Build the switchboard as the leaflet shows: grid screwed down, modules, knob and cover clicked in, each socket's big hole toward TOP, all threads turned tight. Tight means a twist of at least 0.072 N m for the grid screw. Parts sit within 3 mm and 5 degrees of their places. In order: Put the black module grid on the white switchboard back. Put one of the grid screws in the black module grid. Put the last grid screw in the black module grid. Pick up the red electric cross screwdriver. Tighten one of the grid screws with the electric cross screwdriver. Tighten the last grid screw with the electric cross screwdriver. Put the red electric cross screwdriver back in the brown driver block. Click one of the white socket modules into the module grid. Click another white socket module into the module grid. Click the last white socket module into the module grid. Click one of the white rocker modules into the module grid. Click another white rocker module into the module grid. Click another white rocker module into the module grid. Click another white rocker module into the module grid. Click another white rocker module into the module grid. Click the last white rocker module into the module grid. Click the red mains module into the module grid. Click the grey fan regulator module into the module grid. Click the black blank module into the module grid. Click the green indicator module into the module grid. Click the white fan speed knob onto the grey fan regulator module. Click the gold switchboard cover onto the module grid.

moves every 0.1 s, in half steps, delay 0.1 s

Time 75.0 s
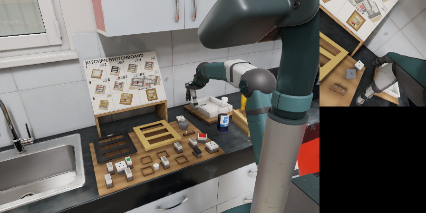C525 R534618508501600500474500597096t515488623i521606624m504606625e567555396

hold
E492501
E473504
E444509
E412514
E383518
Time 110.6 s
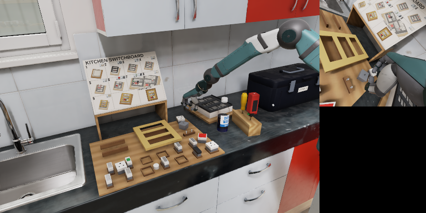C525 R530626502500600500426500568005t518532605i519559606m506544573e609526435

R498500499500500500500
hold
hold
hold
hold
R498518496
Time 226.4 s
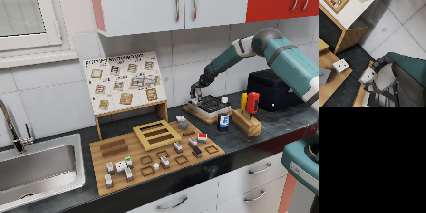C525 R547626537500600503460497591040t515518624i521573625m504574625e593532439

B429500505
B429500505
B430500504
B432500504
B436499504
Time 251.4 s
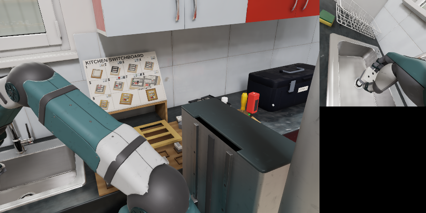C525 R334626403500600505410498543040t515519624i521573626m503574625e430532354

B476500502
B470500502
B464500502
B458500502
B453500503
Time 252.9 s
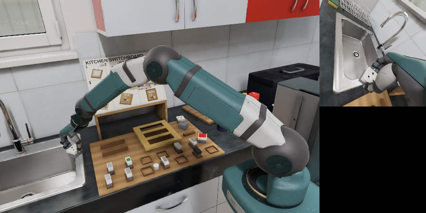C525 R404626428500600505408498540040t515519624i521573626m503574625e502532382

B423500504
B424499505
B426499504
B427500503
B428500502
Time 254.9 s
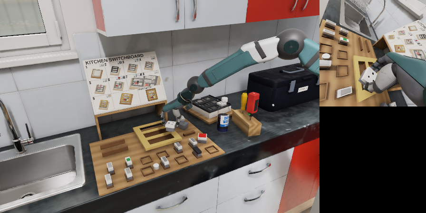C525 R504626468500600505407498537040t515519625i521573626m504575626e603532426

B503500484
B503500473
R501500503 B504500462
B505499453
B506499445
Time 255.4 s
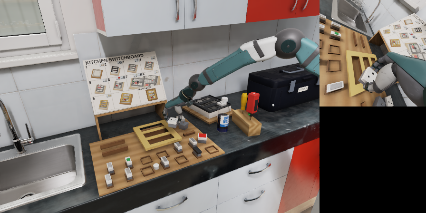C525 R508626480500600505410498543040t515519625i521573626m504575626e604532431

R500500500t503514498 B507499438
B508499431
B508499425
R502500501 B508499422
B509499419
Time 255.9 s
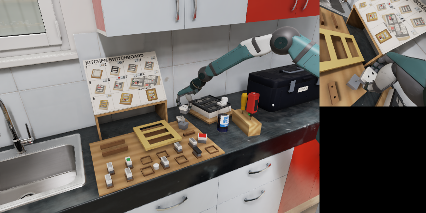C525 R528626518501600505422498563040t516519625i521573626m504574626e609532447

B509499418
B509499418
B508499420
B508499423
B507499427
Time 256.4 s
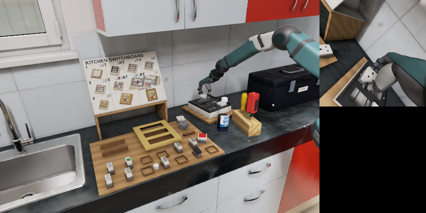C525 R565626557503600504445498583040t516519625i521573626m504574626e621532465

B507499433
B506499440
R500500500t500514497 B506499448
R498500500 B505499457
B504499467
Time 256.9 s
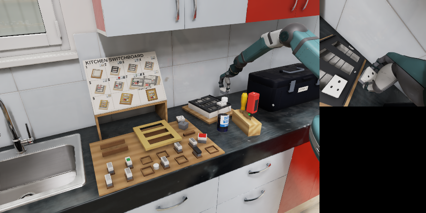C525 R601626579504600504466498594040t516519625i521573626m504574626e635532476

R499498498 B502499477
R499498498 B501499487
R498498499
hold
hold
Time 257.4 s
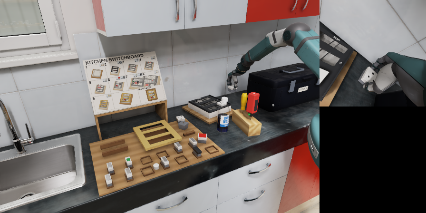C525 R613626584504600503473498596040t515519624i521573626m504575626e639532479

hold
R476500503500496500500 B500500500
R447500506500494500500
R421500508500490500500
R403498511501488502500
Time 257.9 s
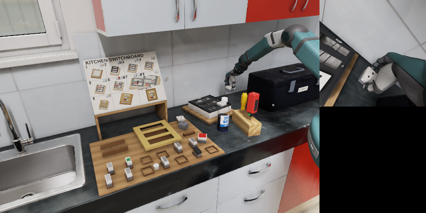C525 R607626584504600503470498595040t515519624i521573626m504575626e637534480

R390500511501486502500
R386500510501486502500
R390500511501488502500
R397500511501488502500
R416500507501492502500
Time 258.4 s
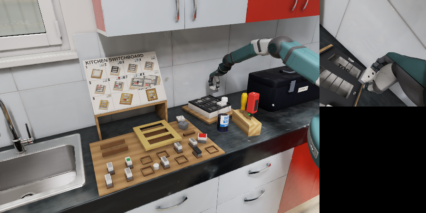C525 R580626587502600503459498591040t515519624i521573626m504575626e625546483

R439500504501494502500
R467498502
hold
hold
hold
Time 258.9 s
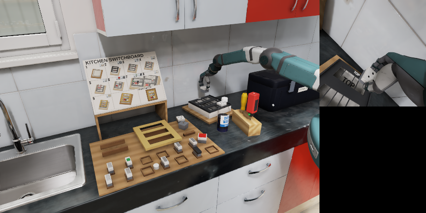C525 R567626589501600503455498589040t515519624i521573626m504575626e620557484

hold
hold
Rt502514498i499489498
hold
hold
R487510491500498500500
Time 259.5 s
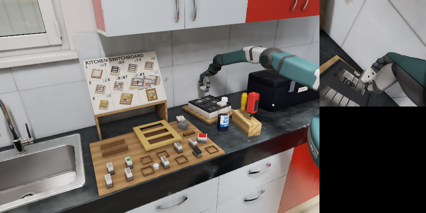C525 R567626589501600504455497589040t516519624i521573626m504575626e619557484

R474522483500496500500
R461536476500494500500
R458540473500492500500
R471542480
R484536488
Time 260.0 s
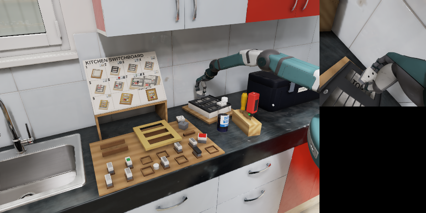C525 R559634583501600504451497587040t516519625i521573626m504575626e616559483

R494528495
R498520499
R500518500
R500518500
hold
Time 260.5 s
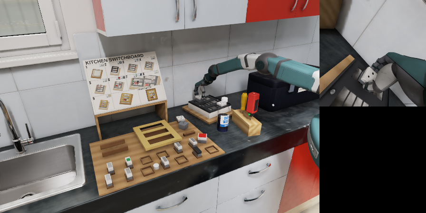C525 R558641583501600503451497587040t516519625i521573626m504574626e615562483

hold
hold
R500506500t502518497i500487497m499496499
R501514502t502519496m499495499
R501518502i500486497
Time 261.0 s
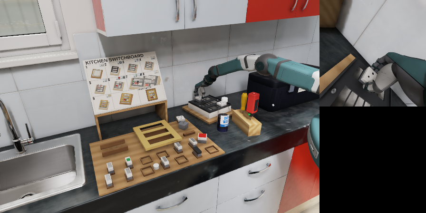C525 R558642582501600503451497587040t516519625i521573626m504574626e615563483

R500514500t502520496
R500508500
hold
hold
Rt501510499i499493499m500498500
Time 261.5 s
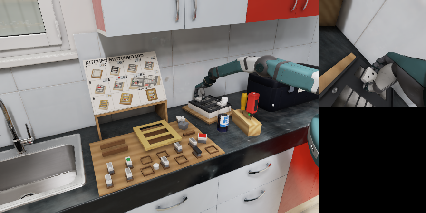C525 R558644583501600503451497587040t515518625i522573626m503574626e615565483

Rt500499500i500499500m500499500
Rt500498500i500502500m500502500
Rt500496500i500504500m500504500
Rt500493500i500509500m500508500
Rt500493500i500507500
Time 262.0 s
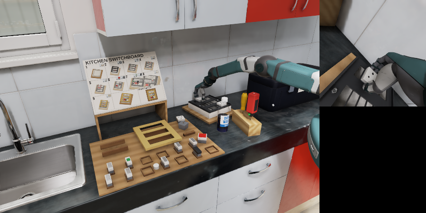C525 R558644583501600503451497587045t515516624i522576626m503577626e615566483

Rt500493500m501503500
Rt500494500m501500500
R502504499i499500500m501500500
R500500500m500500499
R500490500
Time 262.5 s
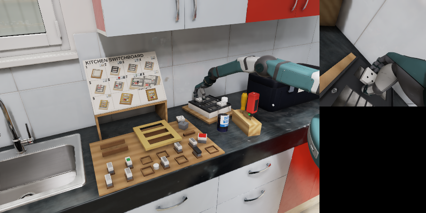C525 R558644583501600503451498587057t515510624i521582626m504582626e615566483

R500474500
R504466493498498499500t500503500
R512472478490500495500
R516482470485500492500t500504500
R517490468483500491500t500502500
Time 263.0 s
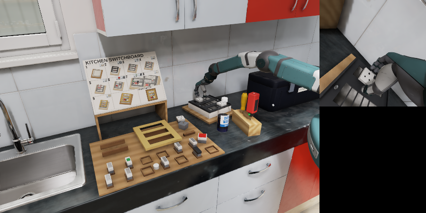C525 R560638580503600499451502587056t515511624i521582626m504582625e615560482

R515498474485500492500
R509506487
R503516495
R499524498
R500526500
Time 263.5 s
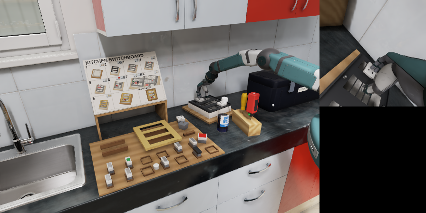C525 R562640575507599491451511586055t515512624i521582626m504582625e616557482

R500530500
R502532499
R503532497i501502500
Ri501504500
hold
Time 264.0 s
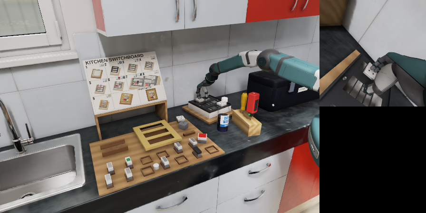C525 R562641576505600494451508587053t515512624i520578625m504581625e615558482

Ri501505501
R503516497i502506501m500501501
R503494497i502506502
R503472497i502506501m500500501
R501454498
R502456499i499499500
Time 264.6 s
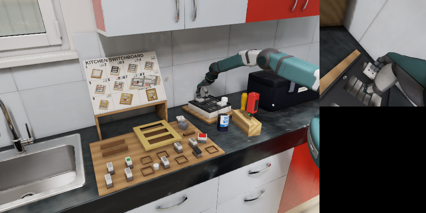C525 R562639575507599492451511586056t515512624i522584626m504582625e616557482

Ri499497500
hold
hold
hold
hold
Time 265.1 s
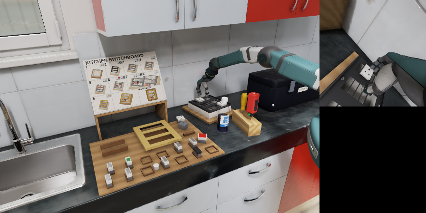C525 R562633575507599491451511586055t515512624i521582626m504582626e616554481

R500500500
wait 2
Rt500499500i499501500m500499499
Rt500494501i498507501m500488495
Rt500486501i497515501m501470479
Rt500480499i495520498m501465461
Rt500482498i496516497m501476457
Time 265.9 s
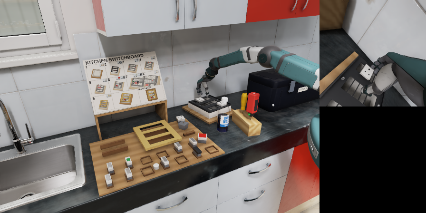C525 R562633575507599491451511586058t515506625i520590627m505568619e616554481

Rm501491474
Rm501498490
Rm501500495
Rm500500496
hold
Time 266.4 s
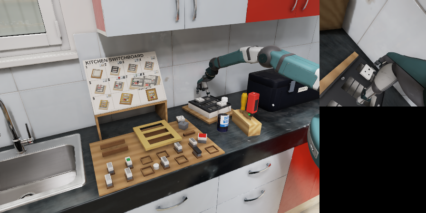C525 R562633575507599491451511586071t515488623i516606624m506544577e616554481

R506498500501504502500t500516501i499489501
R519496500502510506500
R534492502501518510500t500514501i500485501
R545490505502526514500t500512500i500487500
R554490506503530516500t500506500i500487500
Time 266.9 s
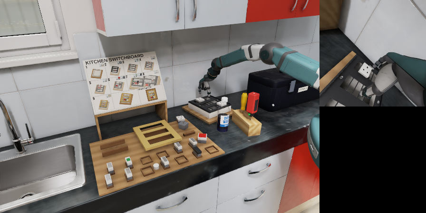C525 R566632575503600492457509590050t515503624i515594625m506544575e618550481

R558488505503532518500t500506500i500495500
R560488505501532518500t500504500i500495500
R561488507501532518500
R561490507503530518500i500496500
R560490505503530518500t501515498i502483498m500500497
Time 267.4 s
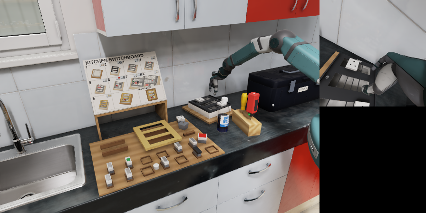C525 R580629577484599495483502599035t515512625i515581625m506544575e626538479

R559490503502530520500t500505500i500494500m500500499
R558490505504530520500t500499500i500504500
R550492506503526516500i499510501m500500502
R539494503502518512500t500495500m500500501
R523496501502512508500
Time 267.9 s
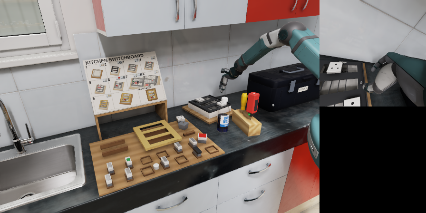C525 R594627579468594505510498600030t515516624i515578625m506544574e633531477

R513498500
R504500501
hold
hold
hold
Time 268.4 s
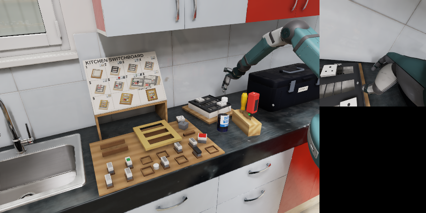C525 R597626579465593507515498599033t515514624i515580625m506544574e635529476

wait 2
B500500502
B499500510
B498500521
R498500499 B497500532
B497500542
B496500552
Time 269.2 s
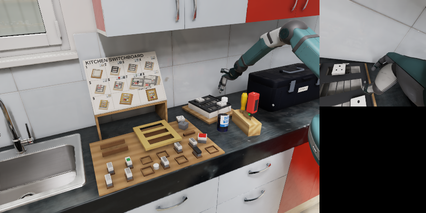C525 R588626575464593505510498600033t515514624i515580625m506544574e631529474

R500500498 B495500561
B494500568
R500498498 B494500573
B494500578
R498500500 B494499581
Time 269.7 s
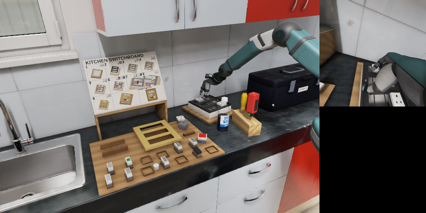C525 R553626551464593497487498599033t515514624i515580625m506544574e619529463

B493499582
B493499582
B493499580
B494499577
B494499571
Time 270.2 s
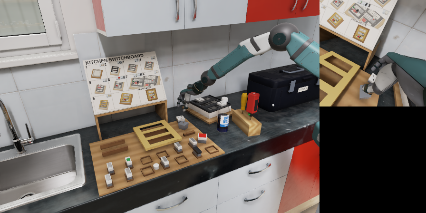C525 R518626509466593487458498591033t515514624i515580625m506544574e606529444

B495499566
B495500558
R500500500 B496500549
B497500540
R502500501 B498500530
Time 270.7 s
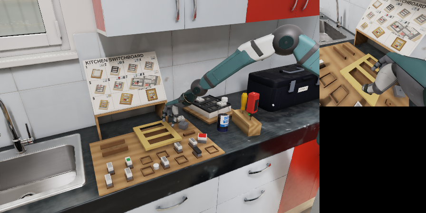C525 R500626471470593479439498579033t515514624i515580625m506544574e601529428

R499500502 B499500519
hold
R501500503 B509500501
B525500500
B541500501
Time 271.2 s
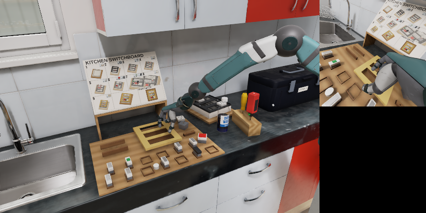C525 R496626461471593478434498575033t515514624i515580625m506544574e599529424

B548500501
B546500500
B536500500
B519500501
hold
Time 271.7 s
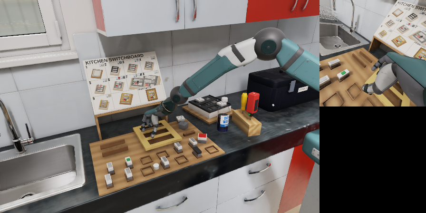C525 R475626452472593478434498575033t515514624i515580625m506544574e579529415

hold
hold
hold
hold
hold
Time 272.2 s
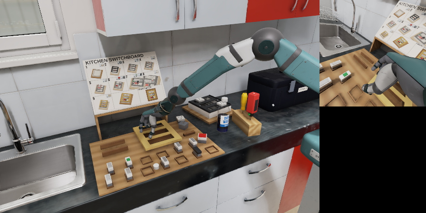C525 R474626451472593478434498575033t515514624i515580625m506544574e578529414

hold
R498500499
hold
hold
R512500522500504500500
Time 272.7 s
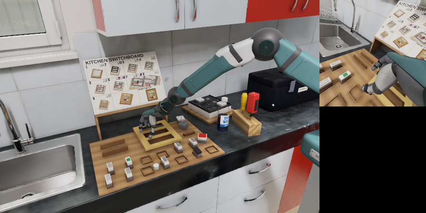C525 R474626452472593478434498575033t515514624i515580625m506544574e578529414

R522500547500508500500
R533500574500514500500
R543500592500516500500
R548500603500518500500
R550500606500518500500
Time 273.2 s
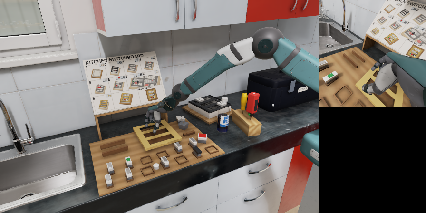C525 R480626465470593480441498580033t515514624i515580625m506544574e580529420

R551500605500518500500
R555500602500518500500
R561500601500518500500
R563500601500518500500
R566498597500518500500
